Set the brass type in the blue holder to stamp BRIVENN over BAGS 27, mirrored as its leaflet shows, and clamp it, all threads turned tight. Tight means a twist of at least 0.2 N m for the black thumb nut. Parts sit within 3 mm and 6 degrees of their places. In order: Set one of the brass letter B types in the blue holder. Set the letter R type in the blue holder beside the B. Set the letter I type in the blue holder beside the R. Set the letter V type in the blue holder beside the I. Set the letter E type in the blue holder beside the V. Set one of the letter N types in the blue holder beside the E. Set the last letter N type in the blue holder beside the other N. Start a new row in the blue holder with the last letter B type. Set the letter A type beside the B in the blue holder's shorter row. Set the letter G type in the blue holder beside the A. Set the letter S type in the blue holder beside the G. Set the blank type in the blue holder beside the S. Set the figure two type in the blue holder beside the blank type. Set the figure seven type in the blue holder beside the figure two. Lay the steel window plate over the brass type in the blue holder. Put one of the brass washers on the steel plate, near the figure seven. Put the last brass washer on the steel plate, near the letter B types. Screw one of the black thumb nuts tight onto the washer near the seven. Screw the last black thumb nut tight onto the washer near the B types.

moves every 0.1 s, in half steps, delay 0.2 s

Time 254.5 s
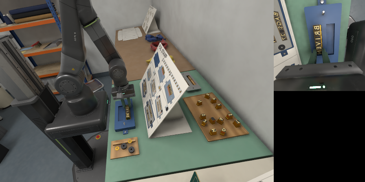C538 R471628379500600500400500491017e455479392

hold
hold
R500490500
R504474500
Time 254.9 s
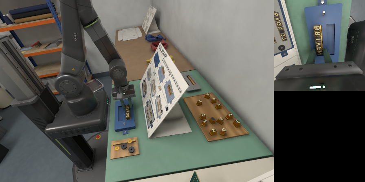C538 R472628379500600500400500491026e455479392

R516448499
R532420498
R550398497500498500500
R562388496
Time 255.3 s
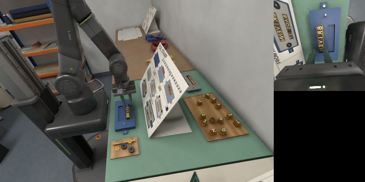C538 R474620379500600500400500491026e447476391

R571386495500496500500
R575386495
R577388495500496502500
R579390495498496502500
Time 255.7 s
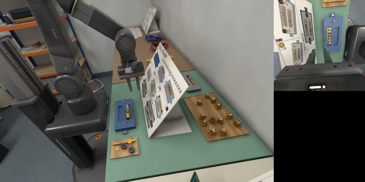C538 R488596378501600500401501489026e425471386

R584394496498496500500
R588396496500496500500
R595404495500496500500
R605416493500496500500
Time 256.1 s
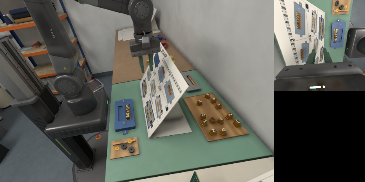C538 R506571377500600500401500486026e423470386

R615440494500496500500
R625472493500496500500
R623516493500496500500
R613560494500496500500
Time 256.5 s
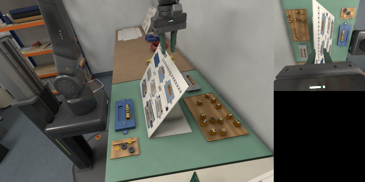C538 R529555375500600500401500483026e437473386

R595594495500496500500
R573614495500496498500
R554626498500496498500
R540632499500496498500
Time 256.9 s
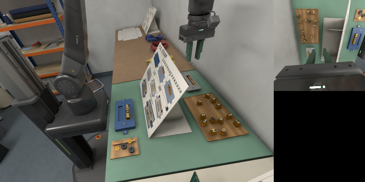C538 R552569374499600500402499480026e462482387

R532636498500496498500
R528636498500496498500
R524632498500496498500
R522624500500496498500
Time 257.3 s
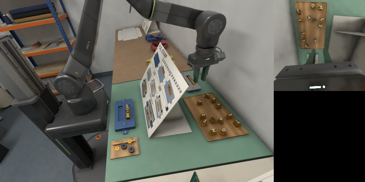C538 R561597374499600500403499477026e478493387

R516602499
R510568499500498500500
R504534500
R500512502
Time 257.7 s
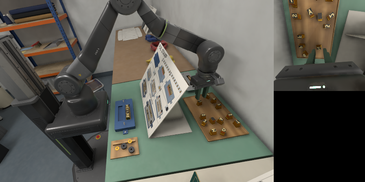C538 R565621373500600500403500475026e492506387

hold
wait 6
R496498500
hold
R498498500
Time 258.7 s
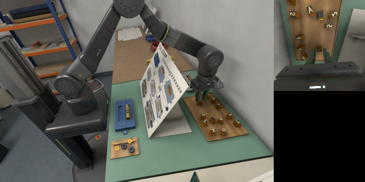C538 R566624373500600500403500475026e494508387

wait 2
R498506500500498500500
R498514500
R500518500
R500518500
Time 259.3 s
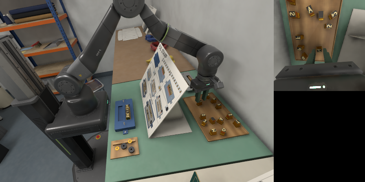C538 R566625373500600500403500474026e494509387

R498514500
R498508500
hold
R498500500
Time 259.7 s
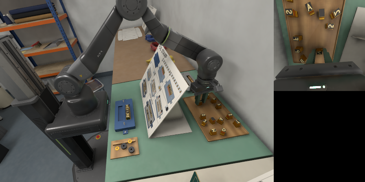C538 R566629373499600500403500474026e496511387

R498500500500498500474
hold
hold
hold
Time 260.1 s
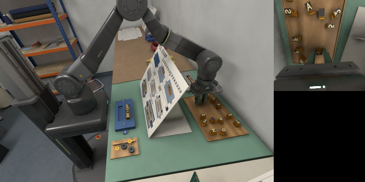C538 R566630373499600500404500473026e496511387

hold
hold
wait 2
R496480502
R494458502
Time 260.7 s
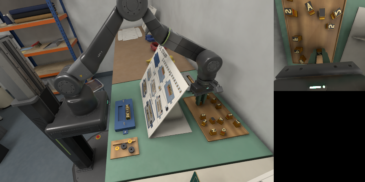C538 R566630373499600500404499473017e496511387

R490426501500496498500
R484400501500490500500
R476378502500476500500
R472370504500458500500
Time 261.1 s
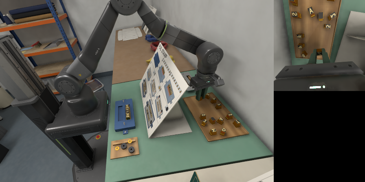C538 R564618373500600500404500471017e492506387

R468368504500442500500
R466368504500434502500
R462368505500430502500
R453372507500428502500
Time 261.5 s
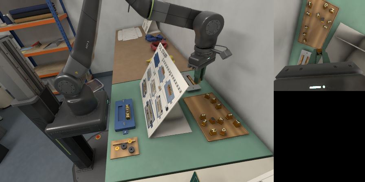C538 R558590374501600500420500440017e477492387

R439380506500428500500
R425390507500428500500
R401418511500428502500
R383454514500428502500
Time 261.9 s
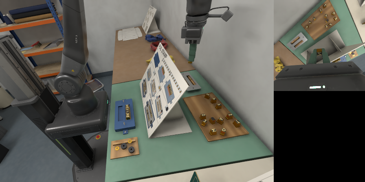C538 R547563375501600500462500407017e460482387

R377500515500428502500
R379542514500428502500
R391574512500428500500
R405592511500428500500
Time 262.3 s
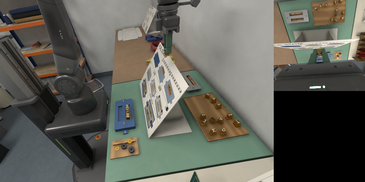C538 R522557378500600500516500401017e437473387

R415604508500430500500
R423610509500430500500
R425610509500428500500
R425610507500428500500
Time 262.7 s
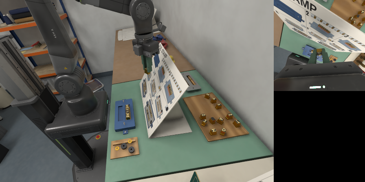C538 R502579380500600500565500424017e424470386

R423608509500430500500
R421604509500430500500
R423596509500434500500
R427584507500442500500
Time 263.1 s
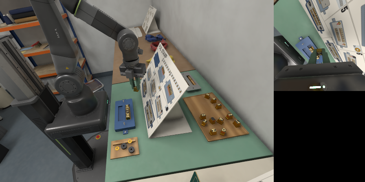C538 R485603382500600500595500468017e428471388

R445558506500458500500
R466534504500474500500
R484514501500488500500
R494504500
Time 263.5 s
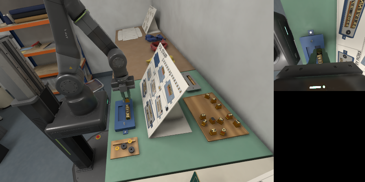C538 R472619384500600500600500506017e439474392

hold
hold
hold
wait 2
R502500500
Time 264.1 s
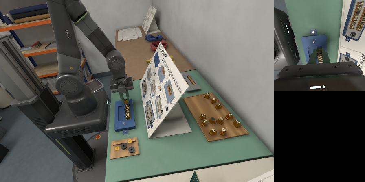C538 R471620384500600500600500509017e441474393

hold
hold
hold
R498508498
R498518496
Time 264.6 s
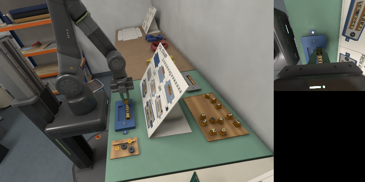C538 R471620384500600500600500509017e442474393

R500522496
R500520498
R500516500
R500512500
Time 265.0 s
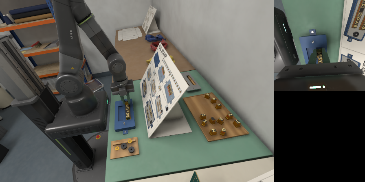C538 R471624383500600500600500509017e447476394

R500512498
R500512496
hold
R500502498
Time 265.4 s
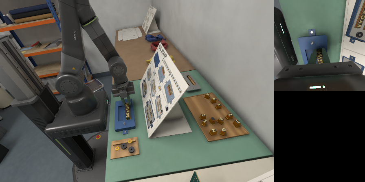C538 R471627383500600500600500509017e453478395

hold
hold
R500500498500500500510
R500500498500500500509
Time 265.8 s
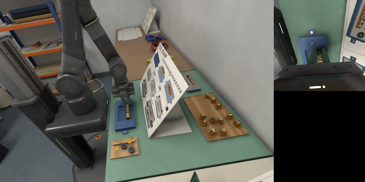C538 R471628383500600500600500509017e454479395

hold
hold
hold
hold
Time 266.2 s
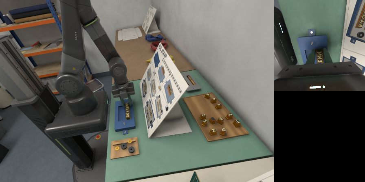C538 R471628383500600500600500509026e454479395

R502490500
R504474500
R516448499
R534416500500502500500
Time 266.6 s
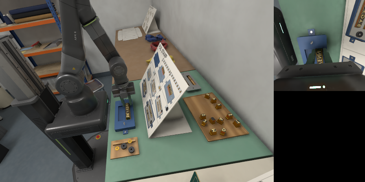C538 R472626383500600500600500509026e453479395

R550394501500508500500
R562384500500514500500
R570382501500518500500
R576382501500520502500
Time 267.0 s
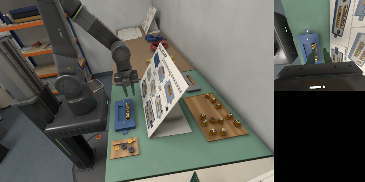C538 R480607383500600500600500505026e432472389

R580386502500522502500
R584388502500522500500
R588390502500522500500
R592396502500524500500
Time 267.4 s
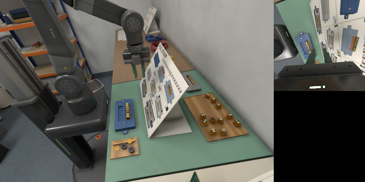C538 R497582383500600500599500490026e421470386

R602406503500524500500
R612418504500522500500
R622448503500522500500
R630490503500522500500
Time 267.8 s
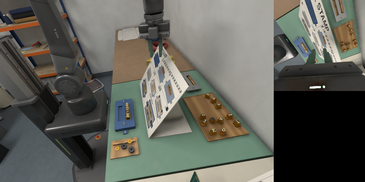C538 R517559384500600500596500473026e428471387

R626534503500524500500
R612574502500524500500
R594602503500522500500
R576618501500522498500
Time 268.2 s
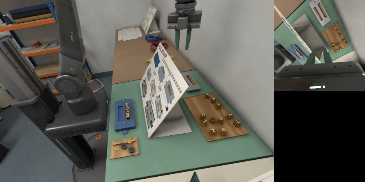C538 R544560384500600500590500457026e451478390

R564628500500522498500
R556632502500522498500
R554634502500524498500
R554632502500524498500
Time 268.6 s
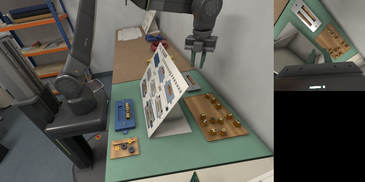C538 R561585384499600500582501443026e473489391

R556626500500522498500
R558616500500520498500
R550594501500516498500
R534564500500512500500
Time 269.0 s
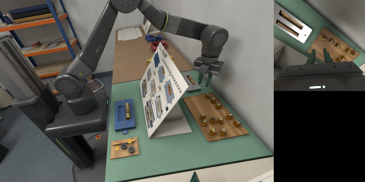C538 R573612385499600500571500430026e491505393

R520534499
R508514501500502498500
hold
hold
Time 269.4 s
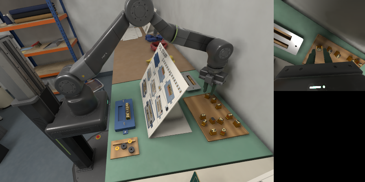C538 R580624385499600500566501425026e501518393

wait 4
R496498500
hold
hold
hold
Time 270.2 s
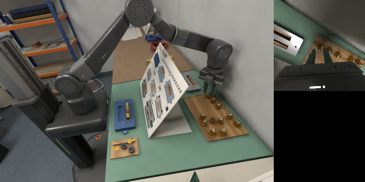C538 R580624385500600500566500425026e501518393

R498506500500502500500
R496512500500504500500
R496518500500504500500
R498520500
R500516500
